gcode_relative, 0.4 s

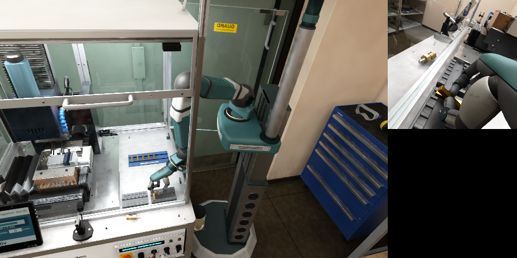R 432 290 993, 7 39 -92, 96 21 17, 0, tips 18 35 106, 19 54 108, 6 44 63. Base. Camera 323 1013 1958, -4 -79 -62, -100 0 7

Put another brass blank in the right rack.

G91 G1 X0.2 Y0.8 Z-13.6
